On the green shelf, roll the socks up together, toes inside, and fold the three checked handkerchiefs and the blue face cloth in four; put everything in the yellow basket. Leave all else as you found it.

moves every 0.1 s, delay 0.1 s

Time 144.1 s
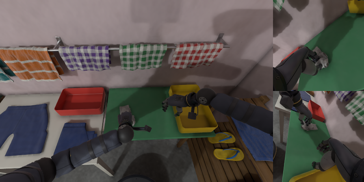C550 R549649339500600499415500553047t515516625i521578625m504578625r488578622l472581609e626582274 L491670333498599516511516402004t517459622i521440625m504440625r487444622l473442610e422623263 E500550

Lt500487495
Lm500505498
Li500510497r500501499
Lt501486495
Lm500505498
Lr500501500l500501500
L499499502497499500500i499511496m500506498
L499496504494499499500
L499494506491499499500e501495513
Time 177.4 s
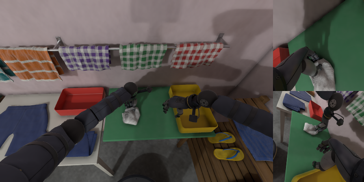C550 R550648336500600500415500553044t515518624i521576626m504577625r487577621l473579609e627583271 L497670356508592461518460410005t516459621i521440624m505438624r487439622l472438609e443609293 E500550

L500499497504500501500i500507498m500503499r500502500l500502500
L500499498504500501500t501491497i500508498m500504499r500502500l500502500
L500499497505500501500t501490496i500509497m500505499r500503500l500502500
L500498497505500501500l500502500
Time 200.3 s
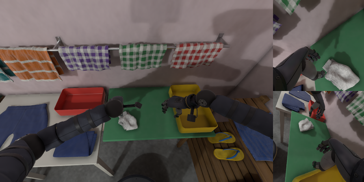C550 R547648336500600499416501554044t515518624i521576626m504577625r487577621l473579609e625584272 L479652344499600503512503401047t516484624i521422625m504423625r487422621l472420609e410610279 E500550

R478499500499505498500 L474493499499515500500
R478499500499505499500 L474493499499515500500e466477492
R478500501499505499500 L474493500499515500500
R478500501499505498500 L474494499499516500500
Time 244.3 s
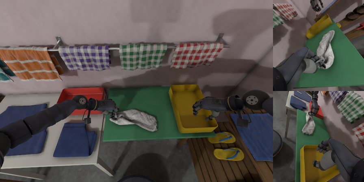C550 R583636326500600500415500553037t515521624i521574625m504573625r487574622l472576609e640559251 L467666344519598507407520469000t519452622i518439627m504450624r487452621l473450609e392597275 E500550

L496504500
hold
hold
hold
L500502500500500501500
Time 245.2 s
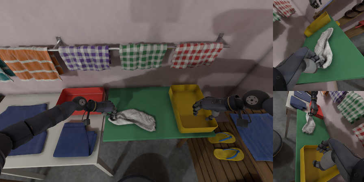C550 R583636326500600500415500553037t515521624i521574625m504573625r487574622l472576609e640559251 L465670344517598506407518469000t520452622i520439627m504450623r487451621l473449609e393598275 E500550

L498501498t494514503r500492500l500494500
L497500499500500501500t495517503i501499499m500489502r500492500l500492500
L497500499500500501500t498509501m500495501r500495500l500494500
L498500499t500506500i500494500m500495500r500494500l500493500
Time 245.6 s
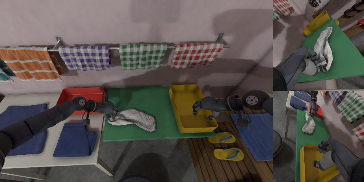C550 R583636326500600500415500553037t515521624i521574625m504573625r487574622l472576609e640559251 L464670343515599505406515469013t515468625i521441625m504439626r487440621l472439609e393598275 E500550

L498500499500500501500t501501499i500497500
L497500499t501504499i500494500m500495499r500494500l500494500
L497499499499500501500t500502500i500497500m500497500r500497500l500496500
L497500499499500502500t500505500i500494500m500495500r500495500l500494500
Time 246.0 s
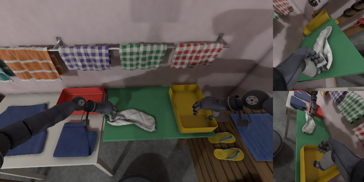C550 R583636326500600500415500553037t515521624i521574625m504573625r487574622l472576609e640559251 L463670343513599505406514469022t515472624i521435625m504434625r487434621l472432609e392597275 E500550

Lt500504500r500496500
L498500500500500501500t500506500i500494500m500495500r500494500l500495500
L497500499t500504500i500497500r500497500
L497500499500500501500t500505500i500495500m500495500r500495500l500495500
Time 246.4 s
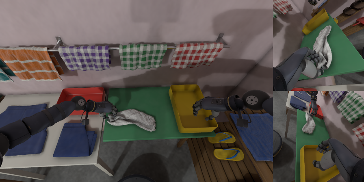C550 R583636326500600500415500553037t515521624i521574625m504573625r487574622l472576609e640559251 L461670343511599504406512469033t515477624i521429625m504429625r487428621l472427609e391596275 E500550

L498499499499500501500
L497495499499500501500t500503500m500497500
L496491498500500501500
L496488498500500501500
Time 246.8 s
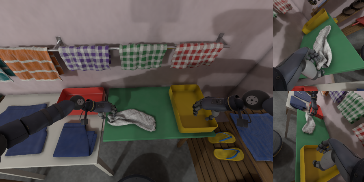C550 R583636326500600500415500553037t515521624i521574625m504573625r487574622l472576609e640559251 L460669342510599503406510469041t515481624i521425625m504425625r487424621l472423609e391595275 E500550

L496487498t500501500i500499500m500499500r500499500l500499500e493489501
L496486499500500501500
L495487499499500502500
L496488498
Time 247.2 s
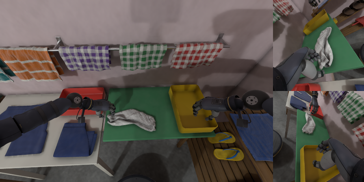C550 R583636326500600500415500553037t515521624i521574625m504573625r487574622l472576609e640559251 L458663341508600503405509469043t515482624i521424625m504424625r487424621l472422609e387591275 E500550

L495487499500499501500
L490485500500495501500
L485483501499490502500
L481482502498487502500
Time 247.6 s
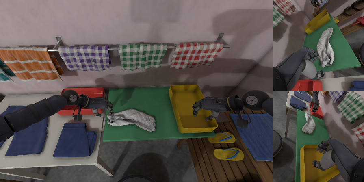C550 R583636326500600500415500553037t515521624i521574625m504573625r487574622l472576609e640559251 L454657341506600503407506463043t515482624i521424625m504424625r487424621l472422609e384587274 E500550

L480483502498487502500
L480483502499487503500
L482484502499488503500
L485486502499490502500
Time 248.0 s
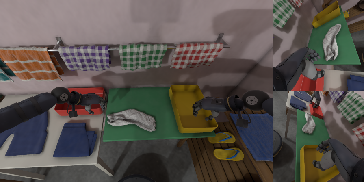C550 R583636326500600500415500553037t515521624i521574625m504573625r487574622l472576609e640559251 L446649342502600501416502445043t515482624i521424625m504424625r487424621l472422609e378581270 E500550

L489490501499493501500
L494495501500496500500
L499499501500499500500
hold
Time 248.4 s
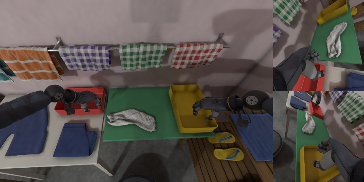C550 R583636326500600500415500553037t515521624i521574625m504573625r487574622l472576609e640559251 L442646342501600501422501438043t515482624i521424625m504424625r487424621l472422609e376578267 E500550

hold
R493502502 L504501500500501500500
R484504504500499500500i500499500r500499500l500499500 L508503501500503500500t500499500r500501500l500501500
R474507507 L513505502500504500500i500501500m500501500
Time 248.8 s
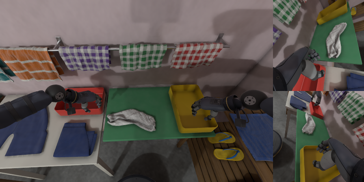C550 R581637326500600500415500552037t515521624i521574625m504573625r487574622l472576609e640560252 L443646343500600500421500439043t515482624i521424625m504424625r487424621l472422609e376578268 E500550

R468509509500499500500e493512523 L516505503500505500500i499500500r500502500l500502500
R466510510 L517506503500506500500t501495500i500502500m500502500
R466509511501499500500t501501500r500499500 L517506503500506500500t500498500i500502500m500502500
R466510510500498500500t501505499i500498500m500499500 L518505502500506501500t500495500i500503500r500501500l500501500
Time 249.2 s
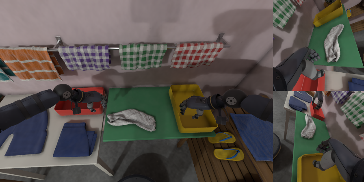C550 R567640330501600500414500551037t515521624i521573625m504573625r487573622l472575609e637565261 L450649344500600500416500446039t515479624i521425625m504425625r487425621l472423609e380581272 E500550

R466510509t500501500i500501500m501500500l500499500 L518505502500506501500t500501500m500502500r500502500l500501500e511504513
R466509510500499501500t500504500i500498500m500499500 L517506503500506500500t500497500i500502500l500501500
R466509510501499501500t500498500i500500501 L517506503500506500500t500501500i501500500m500501500r500502500l500502500
R468511509501499500500t500499500i500499500 L517507502500506500500t500496500i500502500m500501500
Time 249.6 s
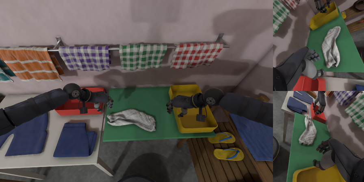C550 R552645335500600500413500549033t515524624i521572625m504572625r487573622l472574609e630572272 L458652345500600500411500454035t515477624i521428625m504427625r487427621l472424609e384584277 E500550

R469511508500499500500m500499500r500499500 L517507503500506500500t500501500i500501500
R473513508500499500500 L516508503500504500500
R476515507 L515510504500503500500
R479516506 L514511504500503500500
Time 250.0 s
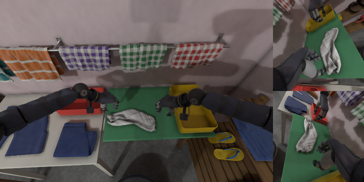C550 R539651338500600500412500548034t515522624i521571625m504571625r487572622l472574609e622579281 L465655346499600500408499461034t515477624i521429625m504428625r487428621l472426609e390588282 E500550

R480517506 L513512504500503500500
R481517506 L513513504
R482517505 L513513504501502499500
R483517505e484510510 L513513503501503499500
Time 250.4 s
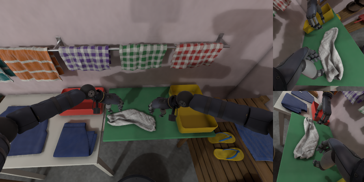C550 R530658341500600500412500548034t515522624i521571625m504571625r487572622l472574609e614586286 L471661348499600500407499464035t515478624i521429625m504428625r487428621l472426609e396591285 E500550

R484517505e484509510 L512513503500503500500
R486516505 L510512503
R489515503 L508511503500501500500
R493512502 L505511501500501500500
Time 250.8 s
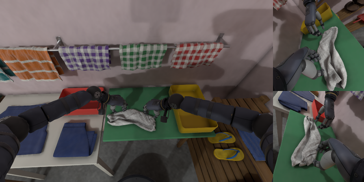C550 R523666343500600500412500548034t515522624i521571625m504571625r487572622l472574609e607590290 L476666350500600500405500468035t515478624i521429625m504428625r487428621l472426609e402595288 E500550

R497511501 L503510500
R498510500 L501509500
R500509500 L500508500
R500507500 L500507500
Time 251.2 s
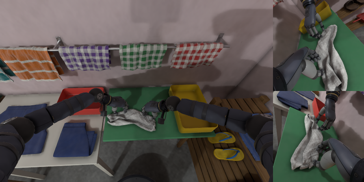C550 R521671343500600500412500548034t515522624i521571625m504571625r487572622l472574609e604593291 L477671350500600500405500468035t515478624i521429625m504428625r487428621l472426609e405597288 E500550

R500505500 L500505500
L500503500
hold
hold
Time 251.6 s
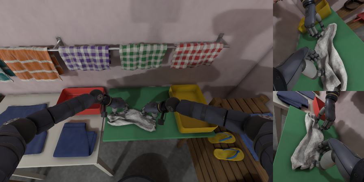C550 R522672344500600500412500548034t515522624i521571625m504571625r487572622l472574609e603594291 L477672350500600500405500468035t515478624i521429625m504428625r487428621l472426609e406598288 E500550

R500501500
hold
R500502500 L500501500
R500503500
L500501500
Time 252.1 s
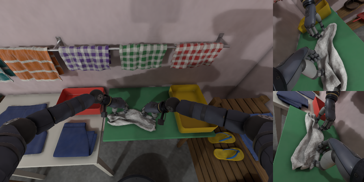C550 R521673344500600500412500548034t515522624i521571625m504571625r487572622l472574609e603594291 L477673350500600500405500468034t515478624i521429625m504428625r487428621l472426609e406598288 E500550

hold
L500502500
Li500499500
hold
Rt500501501i500501501m500501501
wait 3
Rt500502500i500499500m500498500r500499500l500498500 Lr500503500l500503500
Rt500503500 L501502501t501492499i500503500m500502500r500505500l500506500
R499503500t500504500i500497500m500497500r500497500l500497500 Lt501483497i500508499m500504499
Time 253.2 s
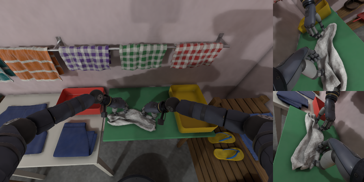C550 R521672344500600500412500548033t515522625i521571626m504571626r487571622l472574609e603594291 L477673351500600500405500468034t515478624i521429625m504428625r487429621l472427609e406598289 E500550

Rt500508498i500495499m500498499r500493500l500493500 L501502501t502472492i499514497m500508498r500503500
R499503501t501513497i500493498m500497499r500493500l500493500 L501501501t503471488i499517495m500510497r500504500l500503500
R499503501t501516496i500491498m500496499r500494500l501494500 L502501501t502482492m500508498r500505500l500504500
R499503501t501514496i500492498m500496499 L502501501t501494498i500507498r500505500l500505500
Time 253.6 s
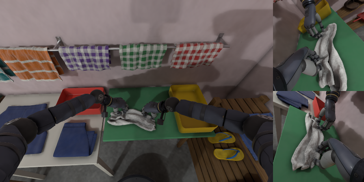C550 R521673344500600500412500548023t515529624i521566625m504568625r487565622l472567609e603594291 L478673351500600500405500468001t516454618i520440623m504436623r487434621l472432609e406598289 E500550

R499502501t502517494i500490498m500495499 Lt500498500i500506499m500502501r500504500l500504500
R499503500t502515494i500491497m500495498r500498500l500498500 L501501500t500499501r500503500l500503500
Rt501510496m500496499r500498500l500498500 L502502500m500502501r500503500l500503500
R499503500t501510496i499492497m500496499r500497500l500497500 L502502501i500506499m500502500r500503500l500503500
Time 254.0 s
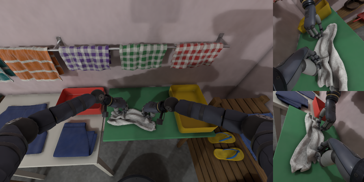C550 R520673344500600500412500548001t516544620i521559623m504562623r487562622l473564609e602595292 L478673351500600500405500468000t516454619i520440624m504440623r487440621l472437609e407599289 E500550

R499503501i499492498m500497500 L502502501m500502500l500503500
R499504501t502514494i499490497m500497499r500498500l500498500 Lt501495498i500507498m500502499r500502500
R499504501t502515493i500489497m500496499r500498500l500498500 L501502500t501493498i500507498m500503500r500502500l500502500
R499504501t503519491i500488496m500495499r500498500l500498500 L502503501t501490496i500509497m500503499
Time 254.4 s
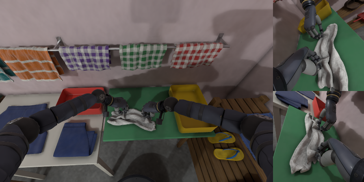C550 R520673345500600500412499548000t515544620i521558623m504559623r487559622l473561609e601595292 L479673351500600500405500468000t516455620i521442624m504442624r487443621l472441609e408599290 E500550

R498503501t503520490i499487495 L502503501t502485494i499512496m500505499
R498504501t504521490i499486495m501495499r500498500l500498500 L502503501t502481491i499514494m501506497r500501500l500501500
R498504501t504523488i499485494m501495498r500498500 Lt503479489i499516493m501506497r500501500
R499503501i499484494m501494498r500498500l500498500 L502503501t503478488i500518493m501507497r500502500l500502500
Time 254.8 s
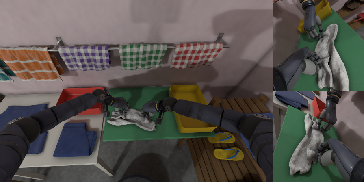C550 R519673345500600500412499548000t515545620i521557624m504557623r487557622l473559609e601595293 L480673352500600500405500468000t516455620i520441625m504444624r487444621l472442609e408599290 E500550

R498504501t504524487r500498500l500498500 Lm500507497
Ri499483493 L502503500t503478488
R500503501t505525487m500493497 Lt502477488m500507497r500501500l500501500
Rr500499500l500499500 Li496518493r500501500
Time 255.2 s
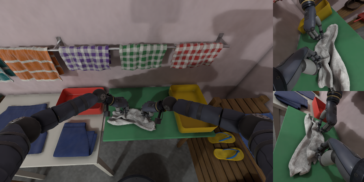C550 R518673346500600500412499548000t515545621i520557624m505557624r487555622l472556609e600595293 L480673352500600500405500468000t518454620i524442625m504445623r487446621l472444609e409599290 E500550

Ri498483493 Li496519492l500501500
Rr500499500 Lt502477487m500507497r500501500l500501500
Ri499482493 Lt503476487i499521491r500501500
Rt506525487 L499503501
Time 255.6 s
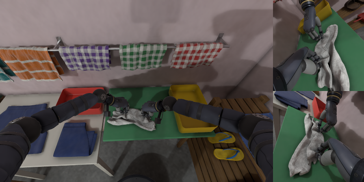C550 R518673346500600500412499548000t514545621i519557624m504557624r487554622l472555609e600595293 L481673352500600500405500468000t516453620i521441625m504445623r487447621l472445609e409599290 E500550

Rl500499500 Lr500501500l500501500
Rm500492497r500499500 Lm501507497
Rt504525486i496482492m500491497
Rl500499500
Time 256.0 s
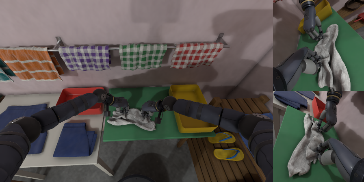C550 R518673346500600501412499548000t515546621i524556625m504557624r487553622l472555609e600595293 L481673352500600500405500468000t518453621i524441625m504446623r487448621l472446609e409599290 E500550

Rt505525486r500499500 Lm501507497
hold
Rt508526486
R501502500i503480492 L500501499
R501499500 L500498499
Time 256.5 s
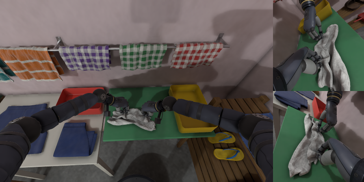C550 R518673346500600501412499548000t511546621i517556625m503557625r487552622l472554609e600595293 L481673352500600500405500468000t518453621i524441625m504446624r487448621l472446609e409599290 E500550

R501495499m502490495r500499500l500499500 L500494499
R500489498m501490495 L500489498r500501500
R500485497 L500485497
R500485496 L500485496
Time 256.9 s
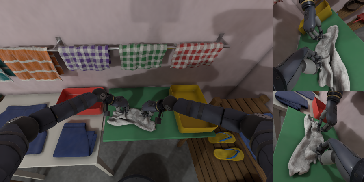C550 R518670344500600500412500548000t515547621i523555625m504557625r487551622l472553609e601594292 L481670351500600500405500468000t518453621i524441626m504446624r487448621l472446609e407598289 E500550

R500486496m501490495 L500486496
R500486496 L500486496
R499486495 L499486495
R499487494 L500487494
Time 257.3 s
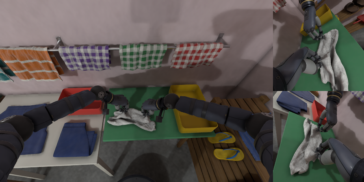C550 R518664343500600500412500548000t515547621i524555625m503557625r487551622l472553609e604592292 L481664349500600500405500468000t518453621i524441626m504446624r487449621l472446609e404595289 E500550

R500487494 L500487493
R500487494 L499487493
R499487494 L499487494
R499487494 L499487495
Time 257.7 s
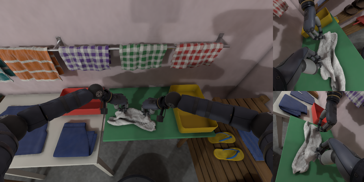C550 R518658340500600500412500548000t515547621i524555625m503557625r487551622l472553609e607590291 L480658346500600500405500468000t518453621i524441626m504446624r487449621l472446609e400593288 E500550

R500489495 L500488495
R500491496 L500491495
R500494497 L500495497
hold
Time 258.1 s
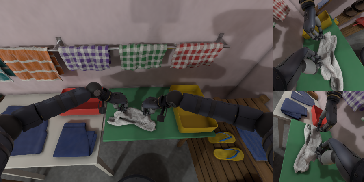C550 R518653338500600500412500548000t515547621i524555625m503557625r487551622l472553609e609588291 L480653344500600500405500468000t518453621i524441626m504446624r487449621l472446609e398591288 E500550

hold
hold
L500500500
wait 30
R498498498 L498498499
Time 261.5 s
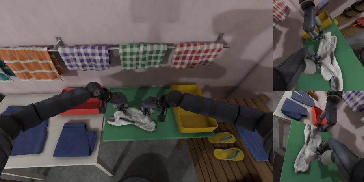C550 R518652338500600500412500548000t515547621i524555625m503557625r487551622l472553609e609588291 L480652344500600500405500468000t518453621i524441626m504446624r487449621l472446609e398591288 E500550

R495496497 L495496498
R492494496 L493494497
R490493495 L491493497
R489494495 L489494497
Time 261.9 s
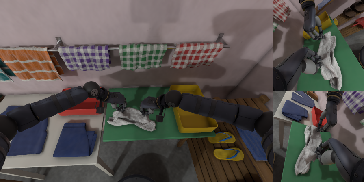C550 R516651336500600500412500548000t515547621i524555625m503557625r487551622l472553609e608588291 L478650343500600500405500468000t518453621i524441626m504446624r487449621l472446609e396590287 E500550

R487496495 L488496497
R487498496 L488498498
R487500497 L487500499
R488502497 L488502499
